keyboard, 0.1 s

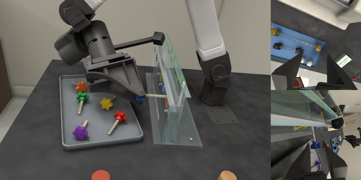R 34 282 429, 38 50 -78, 2 -84 -54, 41. L -29 249 -83, 6 100 0, 18 -1 -98, 75. Camera 357, 5 53 85, 100 -9 0

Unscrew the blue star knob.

R> d2 f2 w1 i8 l1 z9
